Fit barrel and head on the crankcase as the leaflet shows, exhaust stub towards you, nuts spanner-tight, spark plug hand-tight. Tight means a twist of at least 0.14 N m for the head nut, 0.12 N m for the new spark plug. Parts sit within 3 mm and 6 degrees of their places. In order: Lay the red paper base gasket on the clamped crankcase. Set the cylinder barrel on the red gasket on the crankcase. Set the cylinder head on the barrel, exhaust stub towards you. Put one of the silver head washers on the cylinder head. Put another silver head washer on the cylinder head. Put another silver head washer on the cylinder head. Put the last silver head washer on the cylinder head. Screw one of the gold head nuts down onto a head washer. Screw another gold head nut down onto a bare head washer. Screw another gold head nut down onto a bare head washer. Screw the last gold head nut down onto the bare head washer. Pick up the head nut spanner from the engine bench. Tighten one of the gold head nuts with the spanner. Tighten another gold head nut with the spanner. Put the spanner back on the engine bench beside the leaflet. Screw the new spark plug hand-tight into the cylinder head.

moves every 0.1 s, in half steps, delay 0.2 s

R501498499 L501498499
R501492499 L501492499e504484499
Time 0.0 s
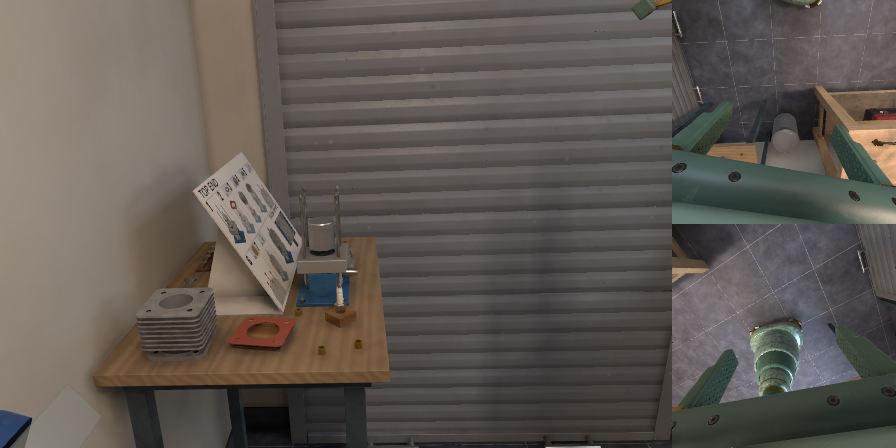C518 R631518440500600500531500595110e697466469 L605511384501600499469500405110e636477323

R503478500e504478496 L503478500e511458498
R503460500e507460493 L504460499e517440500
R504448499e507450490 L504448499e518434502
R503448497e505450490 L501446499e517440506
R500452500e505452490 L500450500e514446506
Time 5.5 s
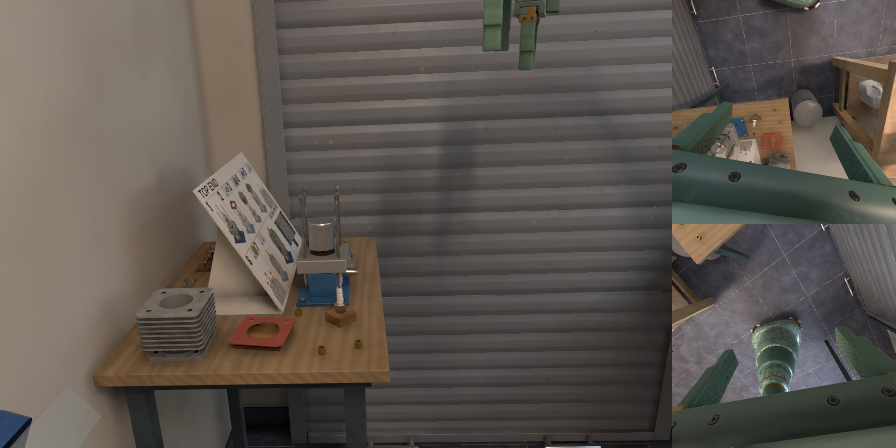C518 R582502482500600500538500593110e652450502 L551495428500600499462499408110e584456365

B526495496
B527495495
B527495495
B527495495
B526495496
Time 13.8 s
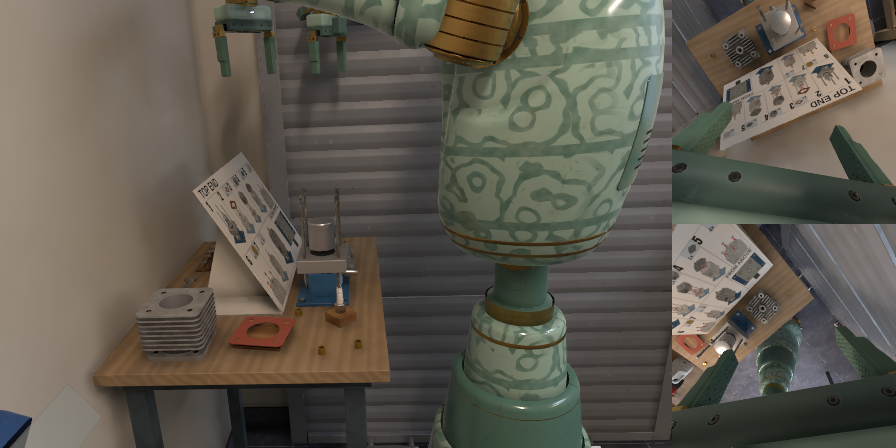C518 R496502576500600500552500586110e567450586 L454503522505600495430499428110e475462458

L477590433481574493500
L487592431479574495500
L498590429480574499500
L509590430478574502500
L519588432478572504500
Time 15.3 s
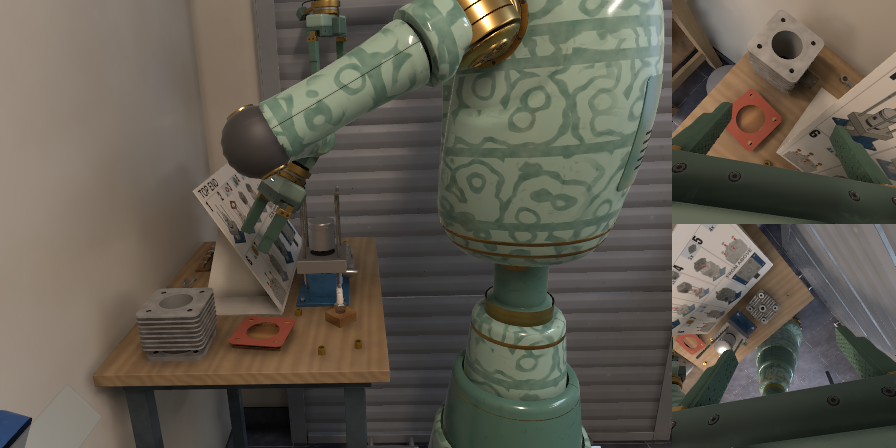C518 R496502576501600500552500586110e567450586 L459576470445581481468500595110e474520410

L526580459501562518500
L518570473502542512500
L508556487501522506500
L501532496
hold
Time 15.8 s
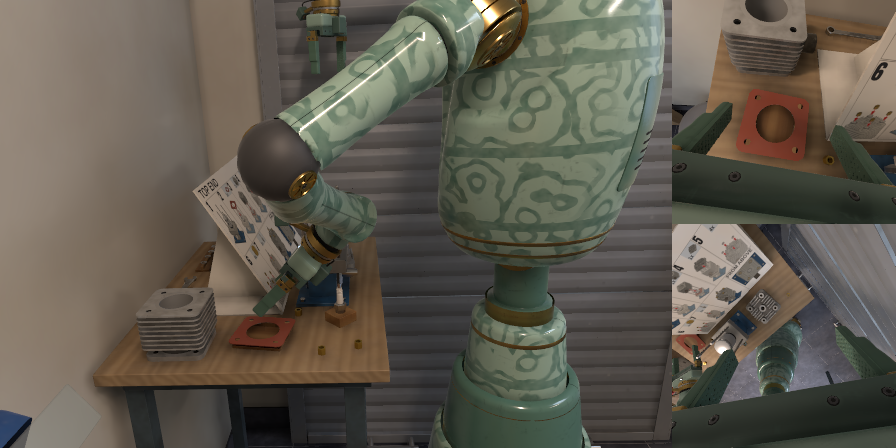C518 R496502576500600500552500586110e567450586 L465598458432571516523500597110e482521391

hold
L500498500
hold
hold
L500520500502502500500
L500540500
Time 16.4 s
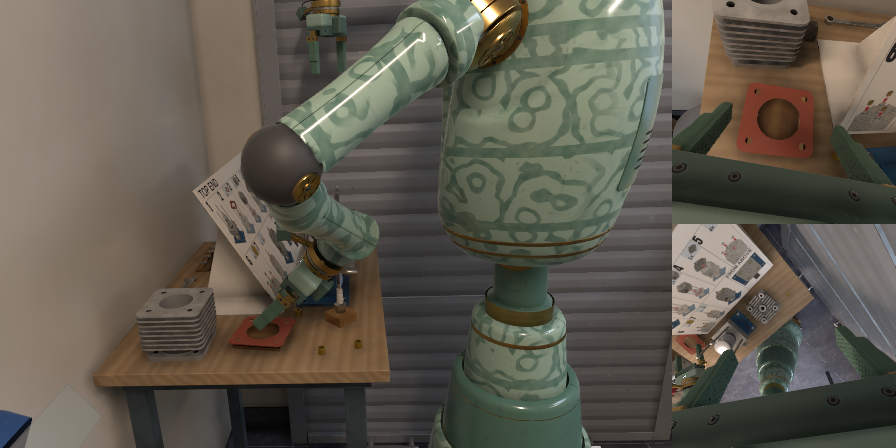C518 R496502576501600500552500586110e567450586 L466602458432571519527500596110e483522392

L502542498500502500500
L502532498
L502524500
L502520500
L500510500
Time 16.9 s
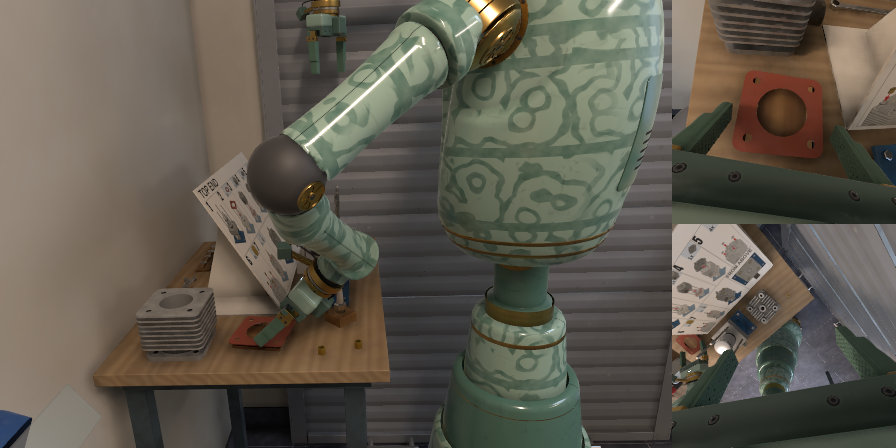C518 R496502576501600500552500586110e567450586 L465611458432571520528500596110e484525394

hold
L500500500
L500500500500500500487
hold
hold
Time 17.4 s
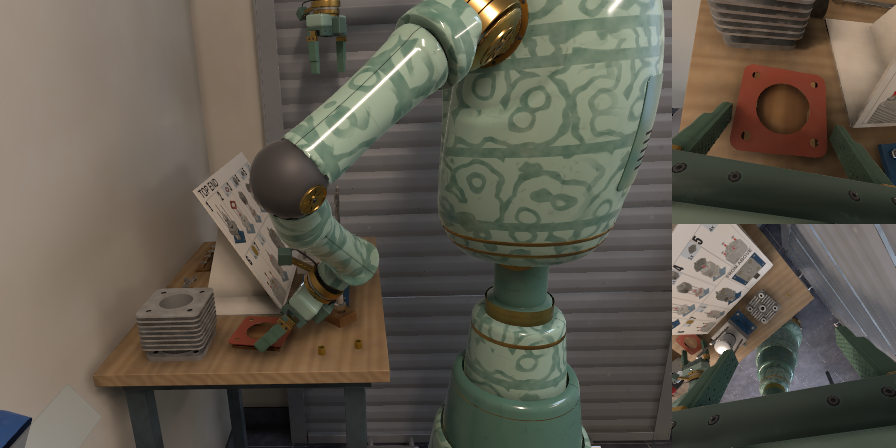C518 R496502576501600500552500586110e567450586 L466613458432571520528500596108e484527395

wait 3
L502484498
L502468498
L501452494
L500436488500502502500e493460469
L501416484500508502500e492442455
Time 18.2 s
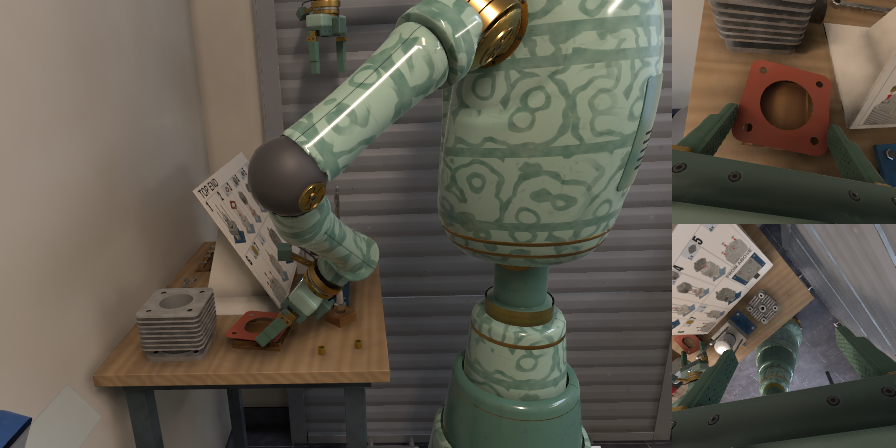C518 R496502576501600500552500586110e567450586 L466610457432571520528500596100e484525394

L502400486500520500500
L502400514500542500500
L502404546500564502500
L505408564500574502500
L507410568500578500500
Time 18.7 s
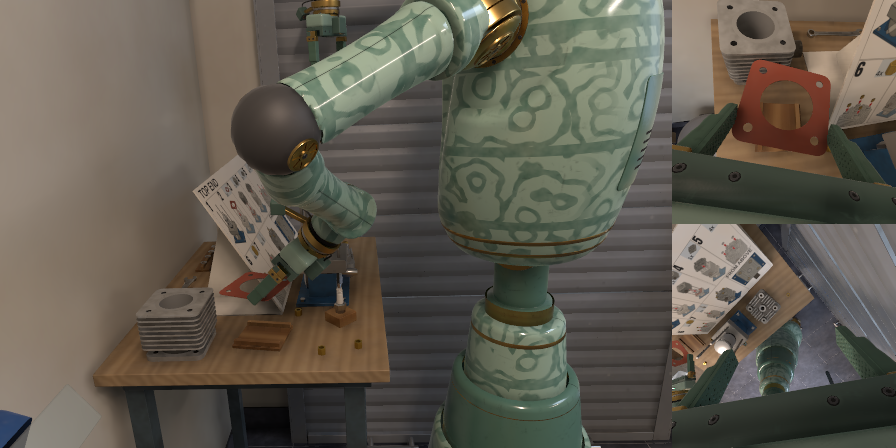C518 R496502576501600500552500586110e567450586 L466587456437571531544500590100e483509381

L509414565500576500500
L510416561500572502500
L509426555500564502500
L510434549502556500500
L510440547502552500500e473450531
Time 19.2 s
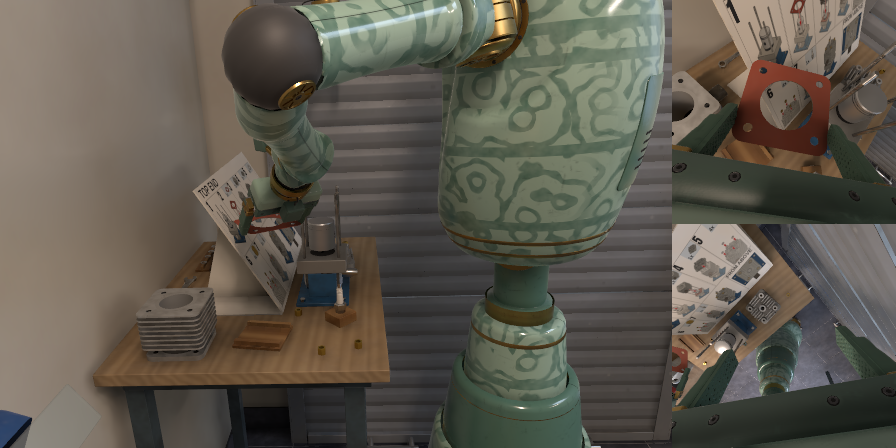C518 R496502576501600500552500586110e567450586 L468564473470571564591500542100e484492373

L530450558502544502500e463454547
L557466574500532502500
L576490579500518500500
L577504574
L562518557
